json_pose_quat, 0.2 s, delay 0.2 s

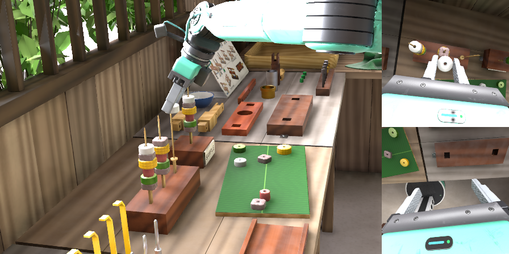R 472 -381 310, 0 0 -100, 0 -100 0, 110. L 747 153 254, 49 -6 -87, -12 -99 0, 32. Camera 476 1330 608, 18 -93 -32, -98 -17 -6
{"right": {"position": [0.472, -0.381, 0.310], "rotation": [0.000, 1.000, 0.000, -0.001], "gripper": 0.110}, "left": {"position": [0.747, 0.153, 0.254], "rotation": [0.016, 0.965, -0.058, 0.257], "gripper": 0.032}}

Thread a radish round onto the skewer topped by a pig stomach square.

{"left": {"position": [0.752, 0.153, 0.256], "rotation": [0.015, 0.964, -0.057, 0.258], "gripper": 0.031}}
